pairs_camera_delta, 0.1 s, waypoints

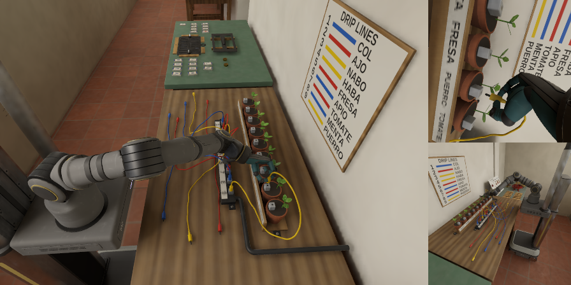R 191 131 816, 41 90 -12, 89 -37 27, 3, tips 14 27 90, 15 48 92, 5 38 52. Base. Camera 1613, 0 -71 -70

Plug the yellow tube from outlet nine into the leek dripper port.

position x=+0 y=-1 z=+0 rotation rx=+0.1 ry=+0.0 rz=+0.0 grip=-3 thumb thumb_x=+0 thumb_y=+5 thumb_z=-2 index index_x=+1 index_y=-5 index_z=-3 middle middle_x=+0 middle_y=+0 middle_z=+0 | base forward=+0 left=-1 turn_left=+0.0
